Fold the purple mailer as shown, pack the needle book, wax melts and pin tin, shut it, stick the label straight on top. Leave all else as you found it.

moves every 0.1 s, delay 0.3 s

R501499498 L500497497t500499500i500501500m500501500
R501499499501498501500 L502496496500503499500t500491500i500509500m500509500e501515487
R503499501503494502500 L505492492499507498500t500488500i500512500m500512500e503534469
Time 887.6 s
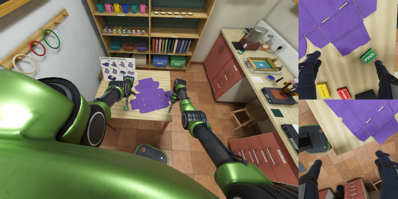C560 R553712357500600500538500593126t500425646i512574647m488574647e557629291 L448736388500600500462500407126t500575645i512426647m488426647e454624337

R504500503505491503500 L508488487497511497500t500489500i500511500m500511500e504540461
R505500504507489503500 L509486484497513497500t500489500i500511500m500511500e505534464
R506500506508486504500 L510484483497516496500t500489500i500511500m500511500
R509500512513477506500 L518483477497527493500t500489500i500511500m500511500
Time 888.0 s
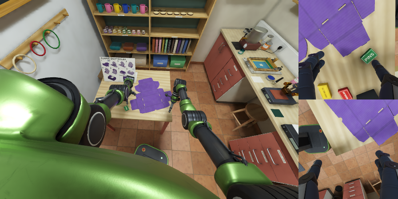C560 R553712358499600501534499594126t500425646i512574647m488574647e558629291 L449735387501600499458500409112t500565646i512436647m488436647e454628333

R512500518519466507500 L526480469497539490500t500489500i500511500m500511500
R514499522524457507500 L534479458499549488500t500489500i500511500m500511500
R515498523527451506500 L538478450501553487500t500489500i500511500m500511500
R515496523528449504500 L541478444502553486500t500498500i500502500m500502500
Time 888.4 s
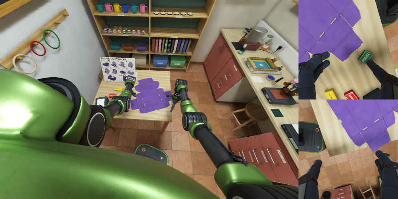C560 R555712363490599514511487599126t500425646i512574647m488574647e559631288 L454729380508600494435501424084t500551646i512450647m488450647e457643315

R515494522528448501500 L543478440502551487500t500488498i500510499m500510499
R513493521529448497500 L544479438502547487500t500499500i500501500m500501500
R512492521530449494500 L544480438501543488500t500487498i500510499m500510499
R511491520531450491500 L544481438500540488500t500501500i500500501m500500501
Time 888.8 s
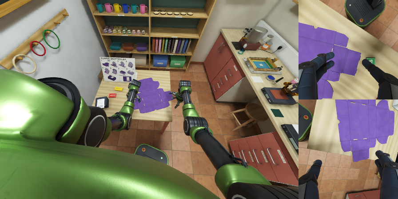C560 R559712371474591531468462587126t500425646i512574647m488574647e560635284 L465723367517598489407512465068t500543646i512458647m488458647e458653297

R511490519532451489500 L544481438499538488500i500499500m500499500
R510489517532452486500 L543481437498537488500t500505501i500497500m500497500
R510489515532455484500 L543481437498537488500
R509490513529461484500 L543481437498536488500
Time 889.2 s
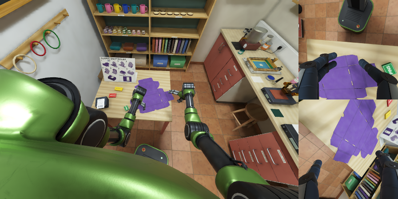C560 R563709379456580540424443532126t500425646i512574647m488574647e563641277 L482716345523595480405526517057t500537645i512463647m488463647e456658272

R507491510525469486500 L542482438499535487500
R505494506517481491500 L537484446500530487500
R502496503510490495500 L530487456501524488500
L520491471500516492500
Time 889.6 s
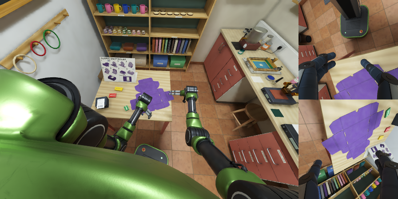C560 R565706384450575543414453482126t500425646i512574647m488574647e564644272 L494711328524592470420536548061t500539646i512462647m488462647e452659262

L511495484500508495500
hold
hold
hold
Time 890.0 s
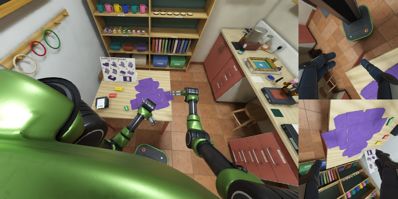C560 R566705385449573545414461466126t500425646i512574647m488574647e564646270 L503707315525590464439543567061t500539646i512462647m488462647e446658256

hold
hold
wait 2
R499498498 L500500498
hold
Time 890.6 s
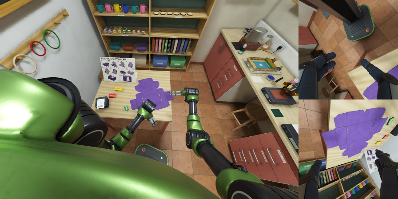C560 R566705385449573545414461466126t500425646i512574647m488574647e564646269 L504707314526590464441544567061t500539646i512462647m488462647e445658255

hold
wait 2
B501502500
B506511500
B512523500
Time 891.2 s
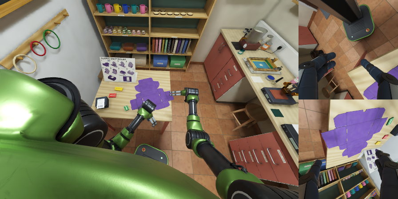C560 R566705385449573545414461466126t500425646i512574647m488574647e564646269 L504707313526590464441544567061t500539646i512462647m488462647e445658255

B518535500
B523545500
B527551500
B528553500
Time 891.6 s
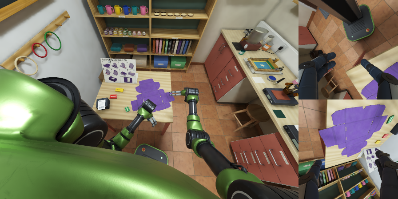C560 R565704387448573545415461465126t500425646i512574647m488574647e561646272 L502707315525590464441544568061t500539646i512462647m488462647e443658258

B527552500
B524547500
B520539500
B515529500
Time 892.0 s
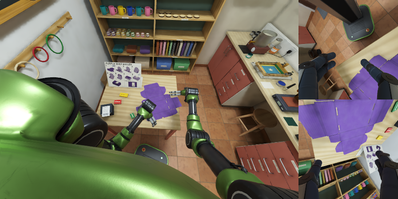C560 R566705384449574545414461466126t500425646i512574647m488574647e565646268 L504707313526589464441545567061t500539646i512462647m488462647e447658253

B509517500
hold
hold
hold
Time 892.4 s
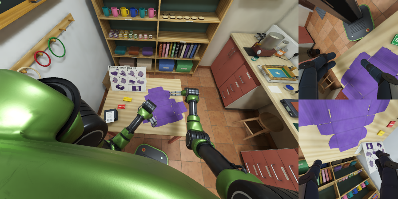C560 R567705384449573545414462466126t500425646i512574647m488574647e566646266 L505707312526589464441545567061t500539646i512462647m488462647e447658252

hold
hold
hold
hold
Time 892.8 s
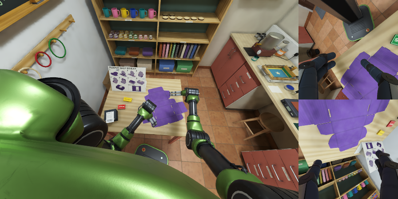C560 R566704385449573545414461466126t500425646i512574647m488574647e563647270 L503707313526590464441544567061t500539646i512462647m488462647e444658256

L499499499
hold
hold
hold
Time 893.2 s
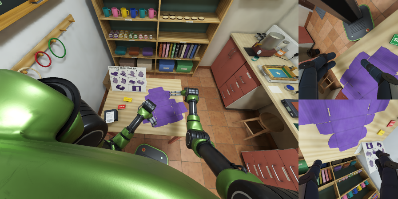C560 R566705385449573545414461466126t500425646i512574647m488574647e564646269 L504707313526589464441545567061t500539646i512462647m488462647e446658254

hold
hold
hold
R500502499 L500502499
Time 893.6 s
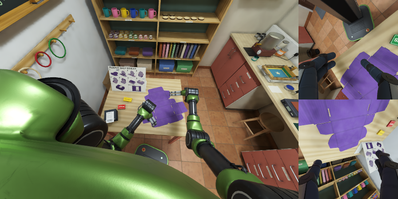C560 R566705385449573545414461466126t500425646i512574647m488574647e564646269 L503707313526590464441544567061t500539646i512462647m488462647e445658255

R500508498e500508501 L500508499e501509501
R500516498e500517501 L500517498e501518501
R500525499e500524501 L500526499e501525501
R500532499e500526502 L500532499e500528500
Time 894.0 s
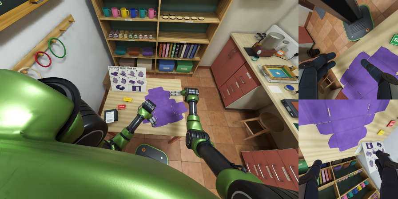C560 R566705385449573545414461466126t500425646i512574647m488574647e564646269 L504707313526590464441544567061t500539646i512462647m488462647e445658255

R500532500e500527502 L500532499e500528500
R500531499e500527502 L500531499e500528500
R500526499e500527501 L499527499e501528501
R499527498e500527501 L499527499e501528501
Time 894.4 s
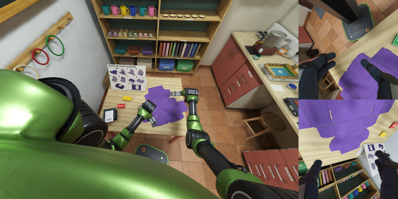C560 R566706385449573545414461466126t500425646i512574647m488574647e564646269 L504708313526590464441544567061t500539646i512462647m488462647e445658255

R499526499e500527501 L499526499e501528501
R499527499e500527501 L500528499e501528501
R500527499e500527501 L500527499e501528501
R500526499e500527501 L500527499e501528501
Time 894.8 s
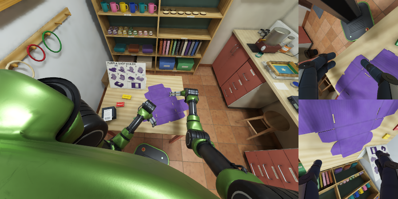C560 R566706385449573545414461466126t500425646i512574647m488574647e564645269 L503709313526590464441544567061t500539646i512462647m488462647e445657255

R500523499e500527501 L500523499e501528501
R500516499e500524500 L500516499e501524501
hold
L500503499
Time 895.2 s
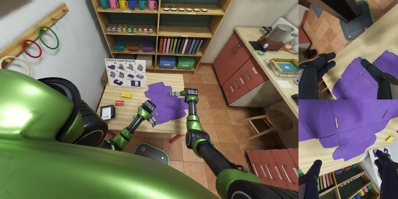C560 R566706385449573545414461466126t500425646i512574647m488574647e564645269 L504709313526590464441544567061t500539646i512462647m488462647e445657255

hold
hold
R502508503 L501509504
R504516506 L503517508
